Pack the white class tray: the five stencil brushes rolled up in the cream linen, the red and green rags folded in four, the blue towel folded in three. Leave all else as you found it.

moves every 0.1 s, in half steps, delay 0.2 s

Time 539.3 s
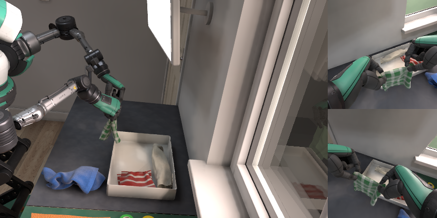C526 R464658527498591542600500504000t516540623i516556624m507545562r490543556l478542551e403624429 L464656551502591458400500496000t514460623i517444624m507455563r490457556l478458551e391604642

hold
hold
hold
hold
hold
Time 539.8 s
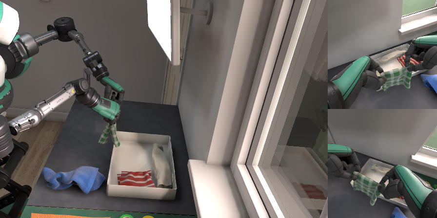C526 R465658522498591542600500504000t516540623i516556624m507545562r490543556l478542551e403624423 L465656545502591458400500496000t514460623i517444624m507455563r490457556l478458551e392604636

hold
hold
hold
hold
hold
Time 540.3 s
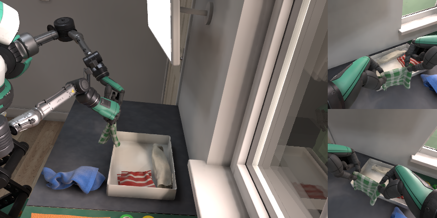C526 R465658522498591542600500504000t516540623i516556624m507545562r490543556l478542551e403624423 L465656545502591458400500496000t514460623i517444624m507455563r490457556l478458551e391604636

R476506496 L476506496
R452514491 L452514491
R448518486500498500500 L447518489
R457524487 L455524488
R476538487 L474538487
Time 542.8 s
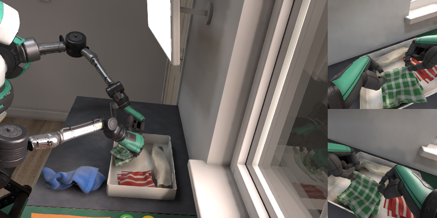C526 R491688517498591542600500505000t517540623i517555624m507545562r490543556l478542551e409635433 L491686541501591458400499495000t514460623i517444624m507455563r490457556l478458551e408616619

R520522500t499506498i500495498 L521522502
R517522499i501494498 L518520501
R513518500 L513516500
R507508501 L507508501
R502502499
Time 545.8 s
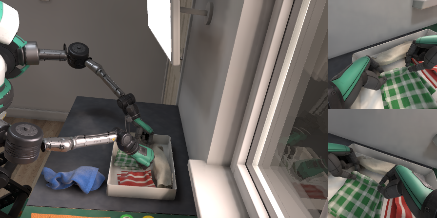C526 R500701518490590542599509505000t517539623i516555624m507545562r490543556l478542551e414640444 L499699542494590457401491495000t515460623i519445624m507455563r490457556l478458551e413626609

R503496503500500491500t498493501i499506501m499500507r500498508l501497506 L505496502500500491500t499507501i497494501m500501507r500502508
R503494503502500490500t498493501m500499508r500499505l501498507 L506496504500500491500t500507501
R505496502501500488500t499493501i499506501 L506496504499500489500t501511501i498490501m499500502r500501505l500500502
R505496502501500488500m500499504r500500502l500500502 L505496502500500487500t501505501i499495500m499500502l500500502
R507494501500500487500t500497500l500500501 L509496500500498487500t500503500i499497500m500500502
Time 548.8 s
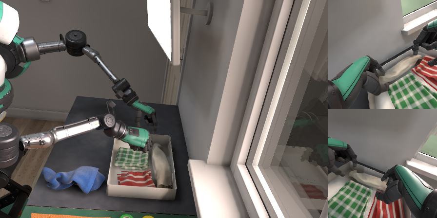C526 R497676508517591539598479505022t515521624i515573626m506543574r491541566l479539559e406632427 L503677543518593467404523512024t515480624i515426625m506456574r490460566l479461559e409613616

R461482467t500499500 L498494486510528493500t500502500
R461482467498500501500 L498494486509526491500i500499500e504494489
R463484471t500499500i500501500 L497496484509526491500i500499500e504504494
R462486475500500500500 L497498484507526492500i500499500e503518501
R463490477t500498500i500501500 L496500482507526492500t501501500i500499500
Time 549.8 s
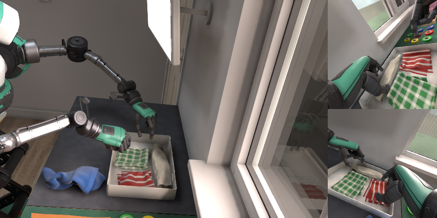C526 R477668493518591538598479505026t515518624i515575626m506543574r491541566l479539559e387629410 L501676533517595473426531560029t515483624i515423625m506456574r490460566l479461559e411620614

R460494485498500501500t500498500i500502500 L495510450504530489500t500501500i500499500
R462494489497500499500 L494512448504530489500
R465496490t500498500i500501500 L494512448502528490500t500501500i500499500
R469496490498500501500t500499500i500501500 L494512452500526491500
R473496493t500498500i500502500 L495514456500522491500t500501500i500499500e508520459
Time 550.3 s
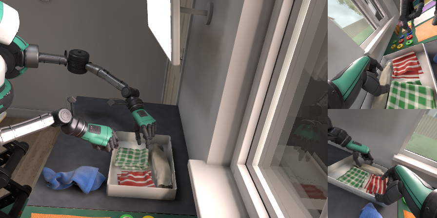C526 R466667489519591536598478504029t515516624i515578626m506543574r491541566l479539559e378628406 L499679520518594472450533580030t515484624i515422625m506456574r490460566l479461559e414632606

R477498497498500501500t500499500 L495516460501518493500
R481500498 L496514467501514493500
R488500497 L496516473500510496500
R491498500 L496520477498506496500
R491498500 L496526482498504496500
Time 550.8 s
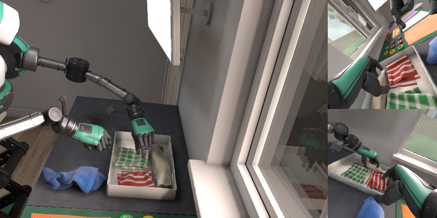C526 R460667488518592535598479504032t515515624i515579626m506543574r491541566l479539559e372628404 L498683509519593469467536587031t515485624i515421625m506456574r490460566l479461559e416638595

R493500499 L497528484500504496500
R494500501 L497528484
L497530484499502498500
R496500500 L497526488499502498500
R496500500 L498520490499502498500
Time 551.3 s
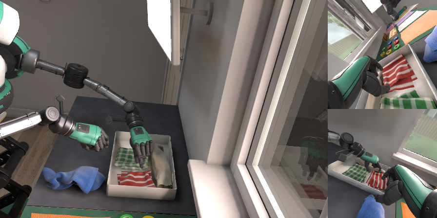C526 R458667488518592535598479504032t515515624i515579626m506543574r491541566l479539559e370627403 L498690504520593468472537588031t515485624i515421625m506456574r490460566l479461559e416643589

L500510496
hold
hold
hold
L497500499497500499500
L496500500495500498500
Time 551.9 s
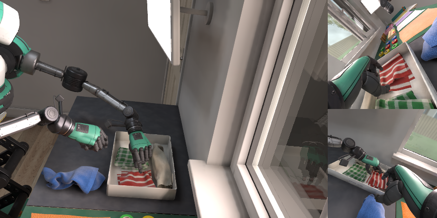C526 R457667487518592535598479504032t515515624i515579626m506543574r491541566l479539559e370627403 L497694502521592467473538589031t515485624i515421625m506456574r490460566l479461559e415646586

L493502499490500498500
L493504499488500497500
L492506497488500497500
L492502497488500497500
L490504498488502497500
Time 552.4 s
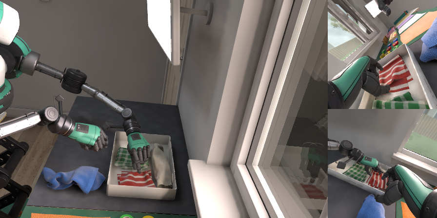C526 R457667487518592535598479504032t515515624i515579626m506543574r491541566l479539559e370627403 L496694501523589460474545585031t515485624i515421625m506456574r490460566l479461559e414649589

L493504499487500495500
L493504499489500496500
L492504497489500496500
L494504496490500498500
L496502500493500499500
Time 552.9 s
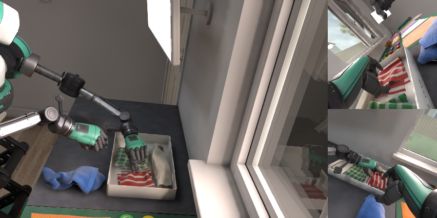C526 R457667488518592535598479505032t515515624i515579626m506543574r491541566l479539559e370627403 L494695500526583451476555580031t515485624i515421625m506456574r490460566l479461559e411656591

hold
L498500501497500499500
hold
L499500498500500500500
L499498498
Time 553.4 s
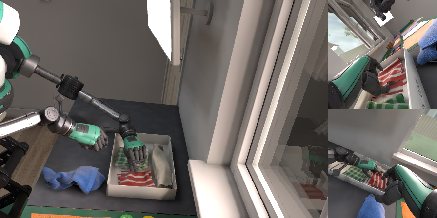C526 R457667487518592535598479504032t515515624i515579626m506543574r491541566l479539559e370627403 L494696500527580447477559577031t515485624i515421625m506456574r490460566l479461559e409659592

L496500500
L491504500
L488506499e500498509
L491504500
L493502499
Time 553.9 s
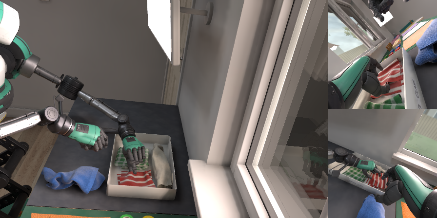C526 R457667487518592535598479504032t515515624i515579626m506543574r491541566l479539559e370627403 L492696500527580447477559577031t515485624i515421625m506456574r490460566l479461559e409660592

L492506497
L497502497
L498500496
L501500493t501502501
L502500490
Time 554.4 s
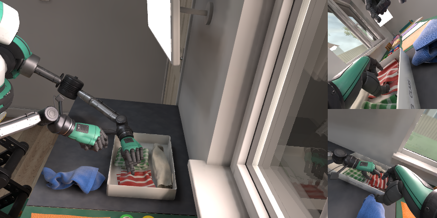C526 R457667487518592535598479504032t515515624i515579626m506543574r491541566l479539559e370627403 L491697499527581447477559577031t515485624i515421625m506456574r490460566l479461559e409660594

L502500490
L502502490
L501502488
L501502488t500502500
L502502490
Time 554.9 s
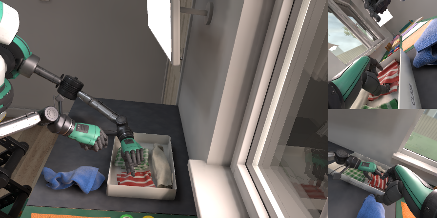C526 R457667488518592535598479504032t515515624i515579626m506543574r491541566l479539559e370627403 L491697497527581447477559578031t515485625i515421625m506456574r490460566l479461559e409659591

L501502493t500503500
hold
L499502498
L499502498
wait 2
L495500498t501502500
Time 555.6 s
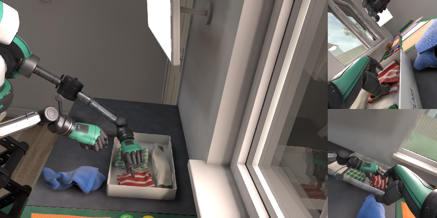C526 R457667488518592535598479504032t515515624i515579626m506543574r491541566l479539559e370627403 L492697495527581447477559578032t515486624i515421625m506456574r490460566l479461559e410659589

L492498497
L492496497t501502500
L492494497t501500500i500501500
L496494495
L499496494t500497500
L498498492t500495500i501504500
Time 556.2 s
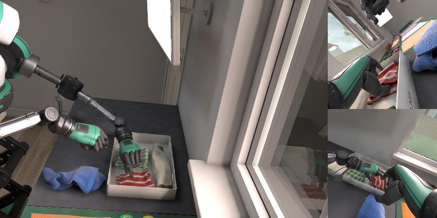C526 R457667487518592535598479504032t515515624i515579626m506543574r491541566l479539559e370627403 L490696494527581447477559578033t515487624i515421625m506456574r490460566l479461559e409659591

L499500494t499498500i500502500
L500500496t500497500i500503500
L498498496t500498500
Lt500497500i500503500
L498496501t500492499i500508499m500500497r500499498l500500499
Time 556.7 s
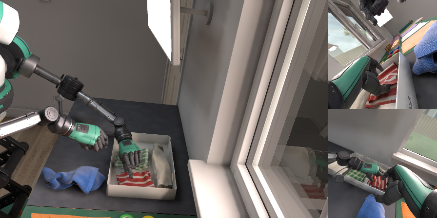C526 R457667487518592535598479504032t515515624i515579626m506543574r491541566l479539559e370627403 L490696493527581447477559577028t515483624i515424625m506456574r490460566l479461559e410659589

L499496503t500496500i500503500m499500500r500500501l500500501
L498494505t500496499i500504499m499500500r501500500l501500500
L498494505t499500500i500500501m500500502r500500501l500500501
L498494505t500499500i500501500
L497494503t500494499i500506499m500500499r500500499l500500499
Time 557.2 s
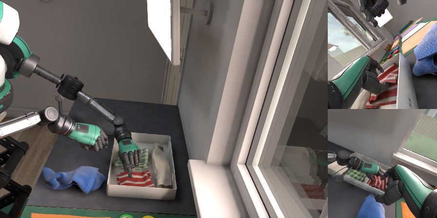C526 R457667487518592535598479504032t515515624i515579626m506543574r491541566l479539559e370627403 L489695493527580447476559577018t515477624i515430625m506457573r490460566l479461559e410659590

L498496505t500497500i499504500m500499500r500500501l501500500
L498498505t500497501m500500501r500500501
L496498506i500502501m500500501l500500501
L496498506t500497500i501505500
L499500507t500495500i501506500r500500499
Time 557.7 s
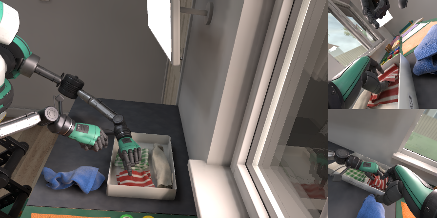C526 R457667487518592535598479504032t515515624i515579626m506543574r491541566l479539559e370627403 L489694494527580447477559577013t515473624i515434625m506456574r490460566l479461559e410658592

L498500505t500495500i500505500
L498498505t500496500i500505500
L498498505t500495500i500504500
L498500505t500496499i501504499l500500499
Lt501491497i502509497m500500498r500500498l500500498
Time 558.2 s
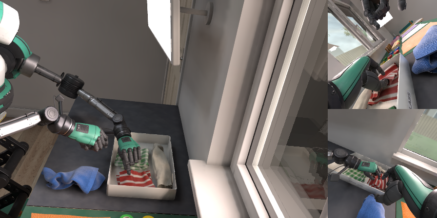C526 R457667487518592535598479504032t515515624i515579626m506543574r491541566l479539559e370627403 L488694496527580447477559577004t515467625i516441626m506457574r490460566l479461560e409658594

Lt500499500i500502500m500499500r500500501l501500500
Lt500495499i500505499m500500499r500500499l501500500
L499498503t501489497i502511496m500500497r500500497l500500498
Lt502484494i503515493r500500497l500500497
Lm500500497r500500497
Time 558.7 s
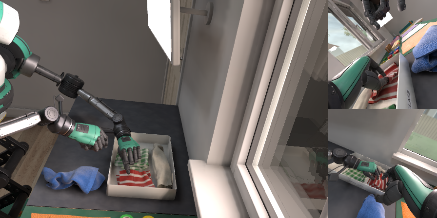C526 R457667487518592535598479504032t515515624i515579626m506543574r491541566l479539559e370627403 L488694496527580447477559577000t515462624i516446625m506456573r490460566l479461559e409659595

Lt501485494i502515494m500500497r500500497l501499498
Lm500500497l501499498
Lm500500497r500500497l501499498
Lm500500497l500500498
Lt501484494m500500497r500499497l500500498
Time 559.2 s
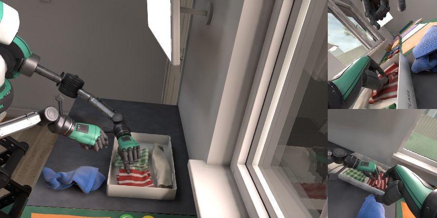C526 R457667487518592535598479504032t515515624i515579626m506543574r491541566l479539559e370627403 L488694497527580447477559577000t516462624i517447625m506456567r490460560l479460554e409658595

Lm500500497l500500498
Lm500499498l500499498
Lm500499498r499499499
L500494500l500499499
L499490503r500499499
L499486503r500498499
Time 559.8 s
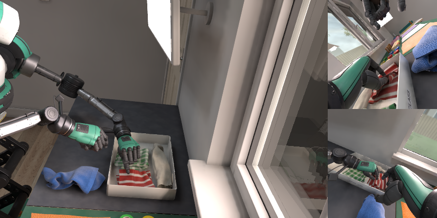C526 R457667487518592535598479504032t515515624i515579626m506543574r491541566l479539559e370627403 L488694497527580447477559577000t516462624i517447625m506455563r490459557l478459551e409658595

L499482503
L499480503
L500482504e507484510
L500482504
L501482502
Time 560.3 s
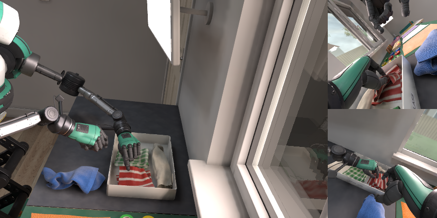C526 R457667487518592535598479504032t515515624i515579626m506543574r491541566l479539559e370627403 L488690497527580447477559577000t516462624i517447625m506455562r490457556l478458551e410656597

L501484502
L499488503
L498494501
L500498500
L500498500
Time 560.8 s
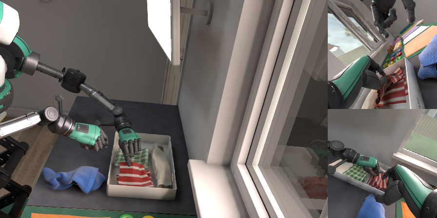C526 R457667487518592535598479504032t515515624i515579626m506543574r491541566l479539559e370627403 L488686498527580447477559578000t516462624i517447625m506455562r490457556l478458551e411653599

hold
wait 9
L499500503
L499500507
L500500509
L501500511
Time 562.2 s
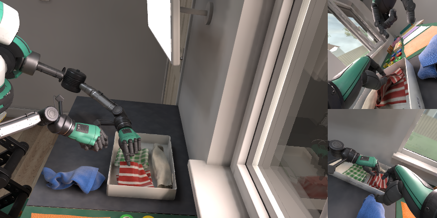C526 R457667487518592535598479504032t515515624i515579626m506543574r491541566l479539559e370627403 L488686498527581447477559578000t516462624i517447625m506455562r490457556l478458551e411653599

L499500512
L499500512
L499500512
L499500512
L500498509
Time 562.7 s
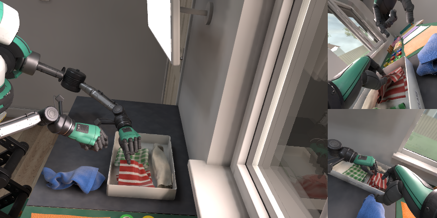C526 R457667487518592535598479504032t515515624i515579626m506543574r491541566l479539559e370627403 L488686501527581447477559578000t516462624i517447625m506455562r490457556l478458551e410654602

L499498507
hold
hold
L500500500
hold
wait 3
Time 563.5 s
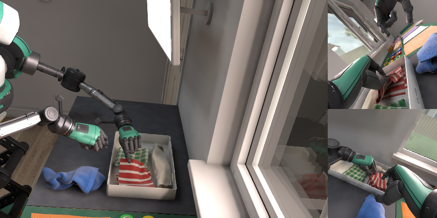C526 R457667487518592535598479504032t515515624i515579626m506543574r491541566l479539559e370627403 L488686503527581447477559578000t516462624i517447625m506455562r490457556l478458551e409654603

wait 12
L500498496500504500500
L500496491500506500500
L502496486500508500500
L502496486500510500500
L501496484500510500500
L501496484500512500500
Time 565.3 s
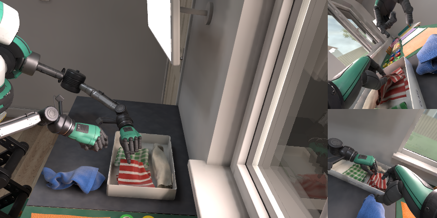C526 R457667487518592535598479504032t515515624i515579626m506543574r491541566l479539559e370627403 L488686501524581446481559579000t516462624i517447625m506455562r490457556l478458551e410654600

L501494484500512500500
L502496486500510500500
L503494488500508500500
L499496489500506500500
hold
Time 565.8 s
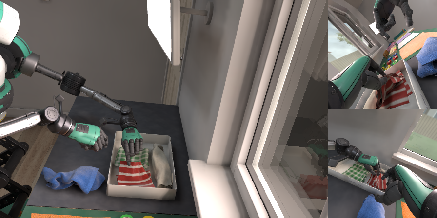C526 R457667487518592535598479504032t515515624i515579626m506543574r491541566l479539559e370627403 L488685497518580444489559580000t516462624i517447625m506455562r490457556l478458551e412654592

hold
hold
L500498500
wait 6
L502500495
L505500487499498498500
